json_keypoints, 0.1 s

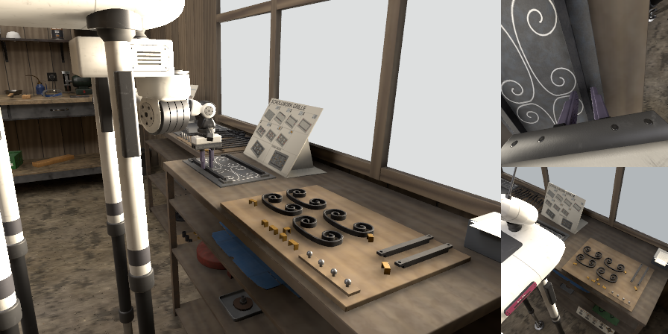R 509 374 30, 0 0 -100, -100 -1 0, 24. Base. Camera -26 -930 434, 47 84 -28, 87 -49 1
{"arm": {"points": [509.3, 374.3, 150.0, 531.2, 374.5, 30.0, 487.4, 374.1, 30.0]}, "base": [0.0, 0.0, 0.000]}

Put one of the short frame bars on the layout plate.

{"arm": {"points": [511.8, 362.5, 174.9, 533.7, 363.2, 54.9, 489.9, 362.1, 54.9]}}
